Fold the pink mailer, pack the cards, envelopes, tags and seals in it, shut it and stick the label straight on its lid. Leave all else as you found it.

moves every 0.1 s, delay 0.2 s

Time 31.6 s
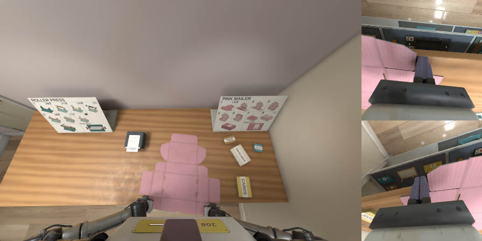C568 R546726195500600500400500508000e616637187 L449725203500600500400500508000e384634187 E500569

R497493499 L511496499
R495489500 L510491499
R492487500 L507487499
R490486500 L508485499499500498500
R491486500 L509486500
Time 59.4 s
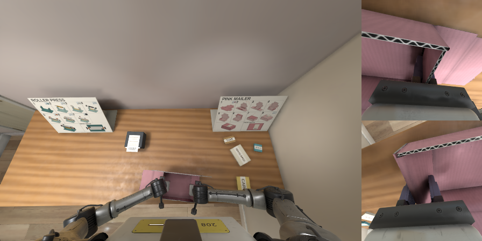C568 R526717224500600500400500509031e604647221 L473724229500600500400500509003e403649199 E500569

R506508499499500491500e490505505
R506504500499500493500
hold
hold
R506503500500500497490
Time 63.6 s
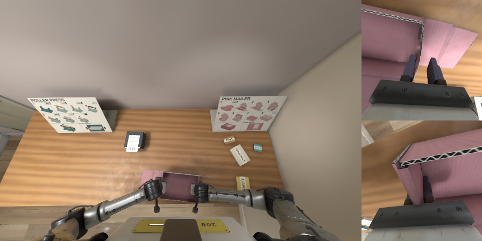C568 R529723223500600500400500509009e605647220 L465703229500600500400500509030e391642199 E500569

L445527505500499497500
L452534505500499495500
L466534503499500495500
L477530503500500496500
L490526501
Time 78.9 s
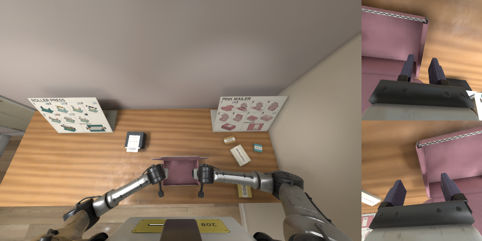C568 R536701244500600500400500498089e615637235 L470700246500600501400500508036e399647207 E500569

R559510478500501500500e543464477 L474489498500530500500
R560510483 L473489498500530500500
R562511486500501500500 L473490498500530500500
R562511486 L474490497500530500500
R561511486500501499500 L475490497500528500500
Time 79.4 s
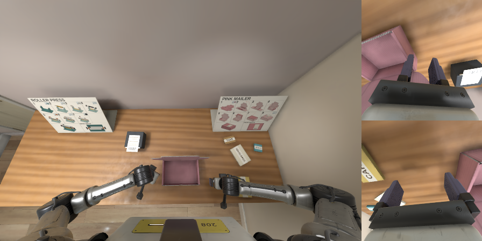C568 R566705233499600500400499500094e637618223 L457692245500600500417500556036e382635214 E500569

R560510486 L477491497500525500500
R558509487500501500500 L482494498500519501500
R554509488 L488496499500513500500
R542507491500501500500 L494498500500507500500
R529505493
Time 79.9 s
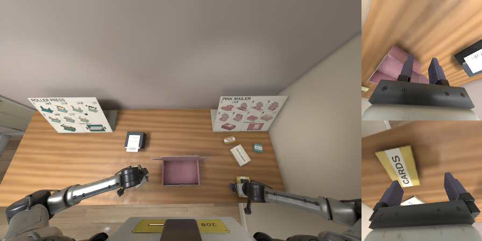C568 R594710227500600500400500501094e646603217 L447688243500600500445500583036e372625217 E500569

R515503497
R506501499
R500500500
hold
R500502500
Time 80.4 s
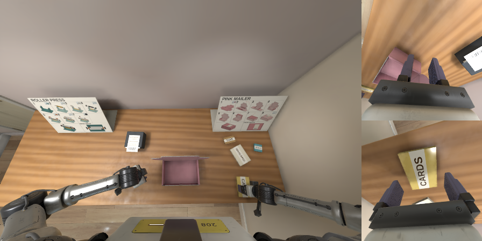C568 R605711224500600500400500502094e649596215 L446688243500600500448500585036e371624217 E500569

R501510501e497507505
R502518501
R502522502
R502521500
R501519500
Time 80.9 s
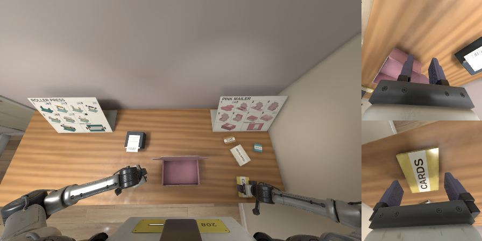C568 R606717225500600500400500502094e648599216 L446688243500600500448500585036e371624217 E500569

R501517500
R500511500
hold
hold
hold
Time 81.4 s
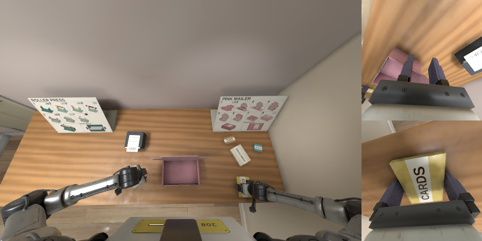C568 R606725225500600500400500502094e645606217 L446688243500600500448500585036e371624217 E500569

R500500500499500500487
hold
hold
hold
hold
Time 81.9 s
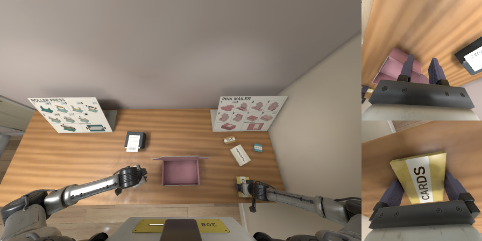C568 R606725225500600499400500502088e644606217 L446688243500600500448500585036e371624217 E500569

hold
R500498500
R500489500
R498477501501501500500
R490466503500505500500
R478461505500510500500
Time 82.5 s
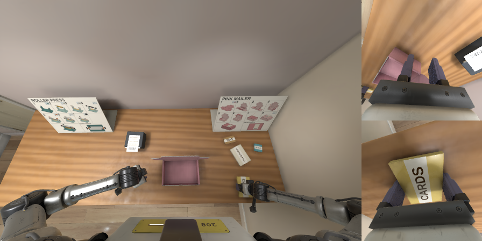C568 R606723225500600499400500502084e645605217 L446688243500600500448500585036e371624217 E500569

R460469509500516500500
R447482511500521500500
R439490513500525500500e484534507
R439492513500526500500e479539508
R439492514500525500500e475542507
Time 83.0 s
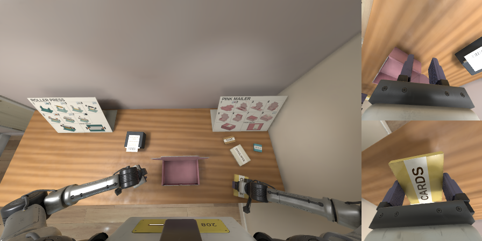C568 R591707228500600500403500524084e646602216 L446688243500600500448500585036e371624217 E500569

R439492512500525500500e471544505
R439492513500525500500
R440493513500525500500
R440494514500525500500
R440494514500525500500e451543503
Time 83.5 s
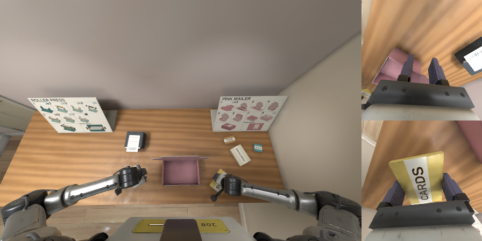C568 R556703236500600500427500568084e628629219 L446688243500600500448500585036e371624217 E500569

R440496514501524500500e447539504
R440497515501525500500e443536502
R439498514500525501500e440533500
R440499514500525501500e438528499
R445509514501523500500e440522495
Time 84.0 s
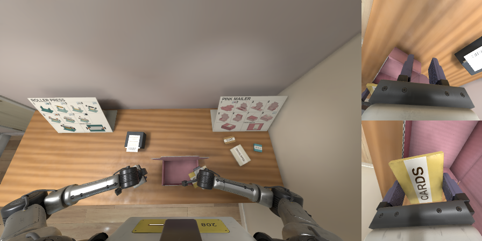C568 R524701243500600500465500594084e599650220 L446688243500600500448500585036e371624217 E500569

R452521512501520500500e440518482
R471534506500512500500e455512472
R489542501e474505478
R500538500e490501491
R502528501501500500500e497500499 L501500500
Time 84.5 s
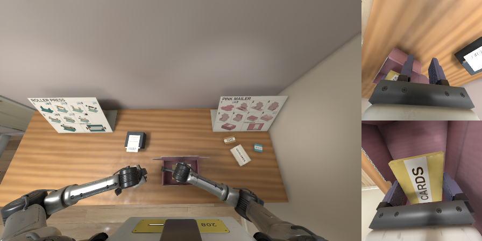C568 R501708248500600499497501600084e576657214 L446688243500600500448500585036e371624217 E500569

R501520500
R501517500
R501510500
hold
hold
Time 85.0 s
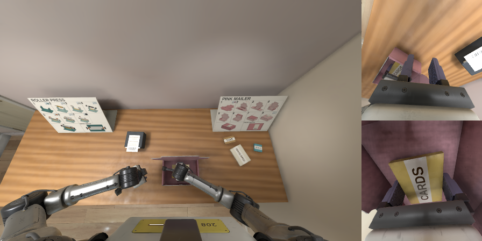C568 R501724248500600500498500600084e572658212 L446688243500600500448500585036e371624217 E500569

R500500500500500500510
hold
hold
hold
hold
hold
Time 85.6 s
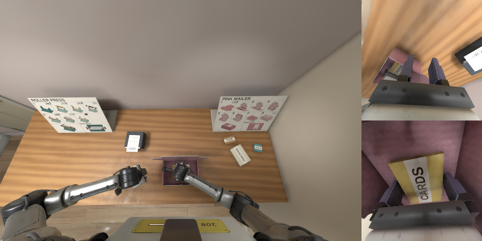C568 R501724248500600500498500600094e572658212 L446688243500600500448500585036e371624217 E500569

R500494500
R500484500
R500470500
R500456500e507499500
R509452500500496500500e516498504
R523457500500489500500e529495507
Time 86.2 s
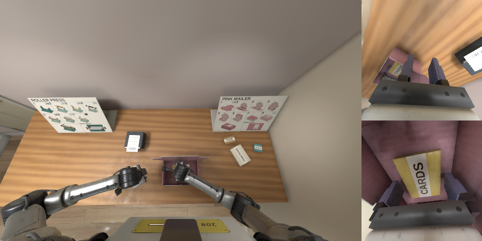C568 R501717248500600500498500600094e573658211 L446688243500600500448500585036e371624217 E500569

R540472499499480500500e544490509
R553489498499473500500e558483511
R561500498500470499500e565476512
R563504497500469499500e566470511
R562504498500469500500e563465510
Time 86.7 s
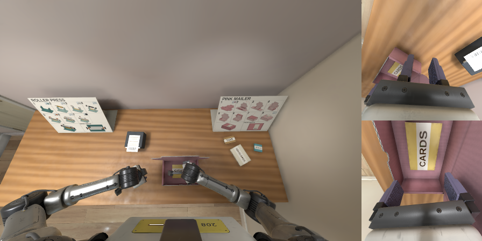C568 R519700248500600500467500594094e598651216 L446688243500600500448500585036e371624217 E500569

R561504500500469500500e558461509
R561505503500469500500e553457509
R561506507499469500500e547456510
R559507514499469500500
R556508521500469500500
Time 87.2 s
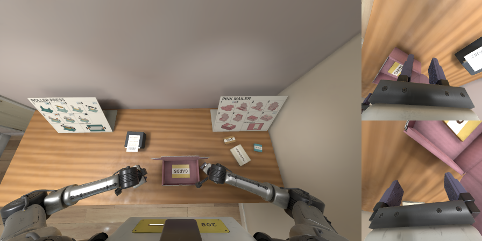C568 R551702248500600500421500562094e627630221 L446688243500600500448500585036e371624217 E500569

R554509525500469500500
R554509528500469500500
R554509529500469500500
R553510529500469500500
R551510527500470500500
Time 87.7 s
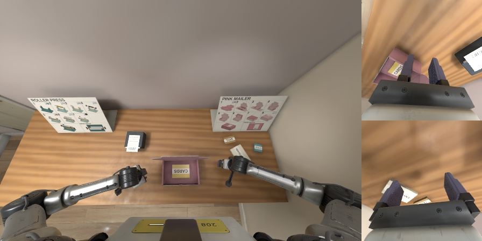C568 R581706260500600500400500510094e640612227 L446688243500600500448500585036e371624217 E500569

R548508526500472500500
R542507522500476500500
R531505517500482500500
R519503510500489499500
R508501504501495499500
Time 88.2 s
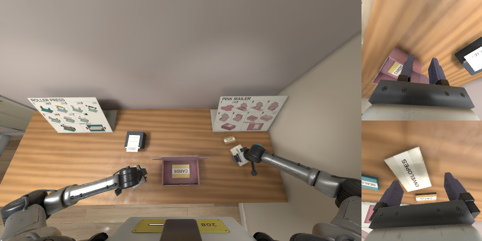C568 R605711274499600499407499462094e643606231 L446688243500600500448500585036e371624217 E500569

hold
R499500499500500500500
R500500500
hold
R501503501499500502500
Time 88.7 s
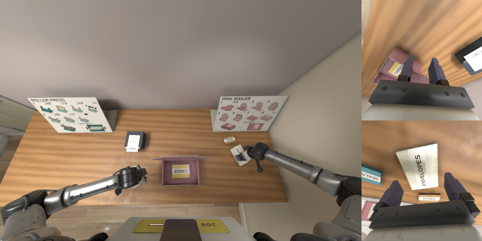C568 R609711275500600500410500456094e643605231 L446688243500600500448500585036e371624217 E500569

R502508502497500505500e498501506
R504512502495500509500
R505515503494500511500
R503518502496500510500
R499520500
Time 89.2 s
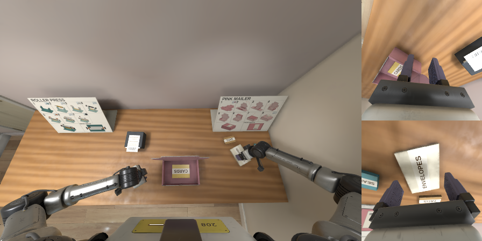C568 R610716276489599494411487456094e641607234 L446688243500600500448500585036e371624217 E500569

R495517497
R493509497
R494504497
R494501497500500499500
R494502497502500496500
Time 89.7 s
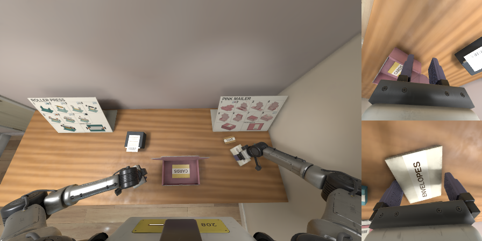C568 R608722276484598492412483456094e638612235 L446688243500600500448500585036e371624217 E500569

R495504497503500493500
R497504498504500491500
R498504499505500491500
R498503500504500493500
R499502500502500496500
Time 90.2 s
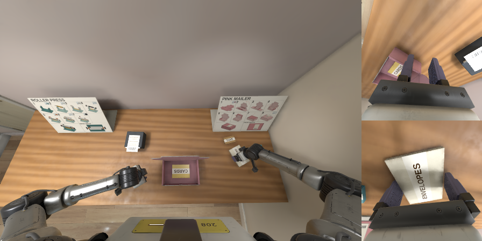C568 R606724274496600498411496455094e637614234 L446688243500600500448500585036e371624217 E500569

hold
hold
R500500500500500500494
hold
hold
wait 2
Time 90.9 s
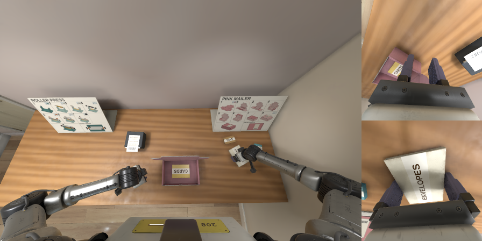C568 R606725274500600500410500456093e637614234 L446688243500600500448500585036e371624217 E500569

hold
R500498500
R500488499
R500475499
R500459500
R495450498500498500500
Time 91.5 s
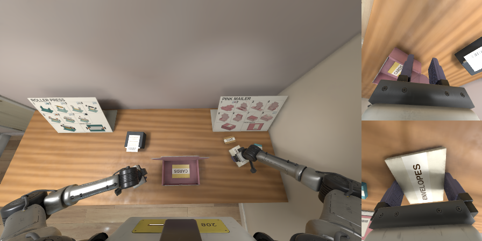C568 R606723274500600500410500456091e638613234 L446688243500600500448500585036e371624217 E500569

R479456489500493500500
R461470479499487500500e505490499
R448486472499483501500
R444497470500482501500
R442502468500481500500
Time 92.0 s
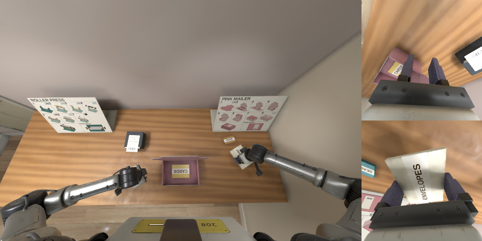C568 R598702269501600500415500447091e644602230 L446688243500600500448500585036e371624217 E500569

R442503468500481500500
R442502471500481500500
R442501473499481500500e472535512
R439499480499481501500e467535517
R437497488500481501500e460536520
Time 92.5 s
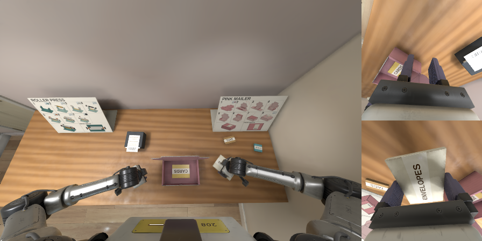C568 R565702252500600500441500419091e633619234 L446688243500600500448500585036e371624217 E500569

R436497494500481500500e454536523
R435497498500481500500e448533526
R435497502500481500500
R436498503500481500500
R436500502500481500500
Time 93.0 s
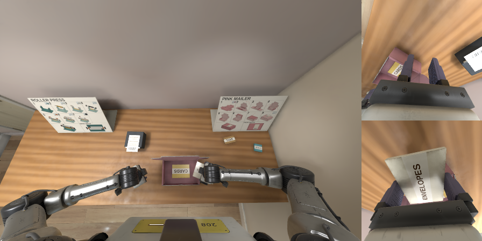C568 R532701247500600500472500404091e608637246 L446688243500600500448500585036e371624217 E500569

R439506502500482500500
R455522501500487500500
R474538501500493501500
R491539499
R499531500500499500500e492504497
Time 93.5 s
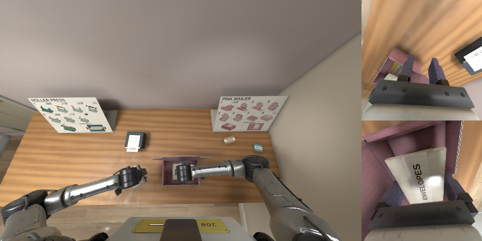C568 R504704248500600500500500400091e585645253 L446688243500600500448500585036e371624217 E500569

R501523500
R501518501
R501511499
hold
hold
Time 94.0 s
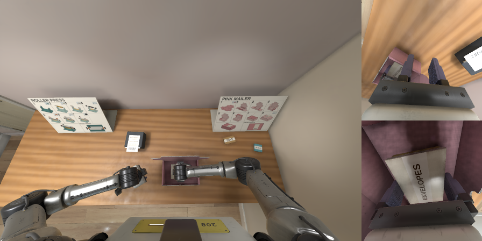C568 R502721248500600500503500400091e579648251 L446688243500600500448500585036e371624217 E500569

hold
R500500500500500500504
hold
R500498500
R500488500
R500476501
R501461501
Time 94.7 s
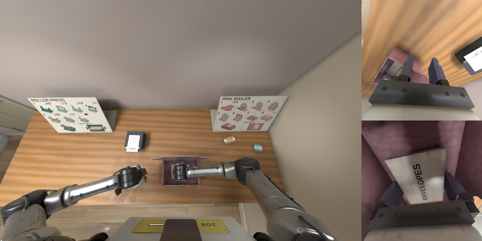C568 R502720248500600500503500400094e579647251 L446688243500600500448500585036e371624217 E500569

R505453500
R523460499500499500500
R543475499500498500500
R559490497500497500500e555478498 L501500500
R563500497500497500500
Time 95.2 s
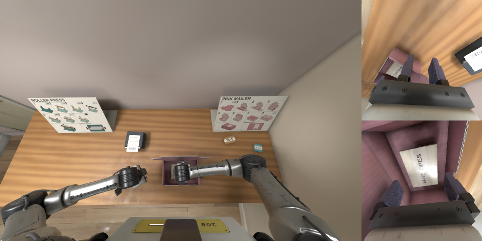C568 R508701248500600500504500400094e591642254 L446688243500600500448500585036e371624217 E500569

R563504498500497500500
R563504498499497500500
R563504500499497499500
R562505505500497499500
R557507516500497500500
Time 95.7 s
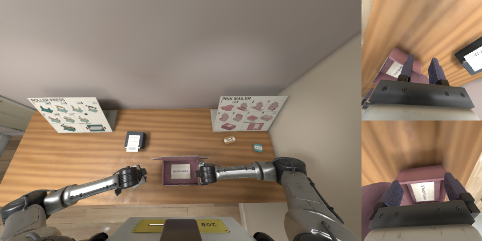C568 R540701247499600500509500400094e620627248 L446687243500600500448500585036e371623217 E500569

R552507529500496500500e528466498
R543508542500497500500e517472507
R536508549500497500500e509478511
R533509552500497500500e504483513
R533509553500497500500
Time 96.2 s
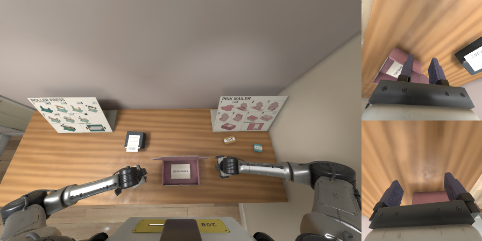C568 R565704258500600500515500401094e633613246 L446687243500600500448500585036e371623217 E500569

R533509552500497500500
R532508552500497500500
R531508550501497500500
R529507546501497500500
R523506535
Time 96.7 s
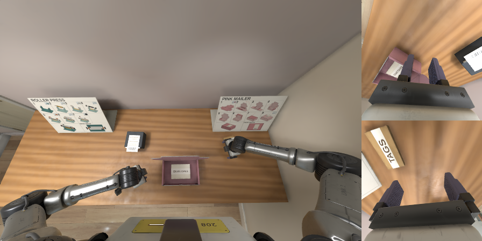C568 R582709286500600499520499402094e633607253 L446688243500600500448500585036e371624217 E500569

R515504525500498499500
R508502513
hold
hold
hold
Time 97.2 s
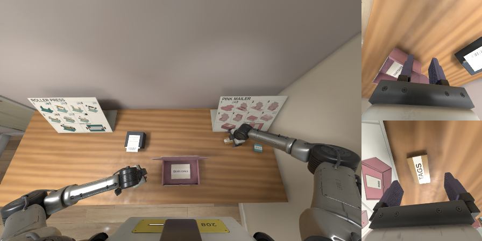C568 R593711303500600499524499403094e629607259 L446688243500600500448500585036e371624217 E500569

R501510501500500500476
R502519503
R501523502
R501521501
R501520501
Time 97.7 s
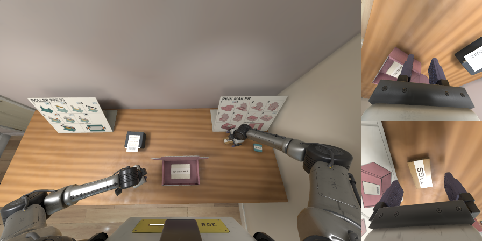C568 R593718303500600499524499403092e626611260 L446688243500600500448500585036e371624217 E500569

R500517501
R500510500
R500503500
hold
hold
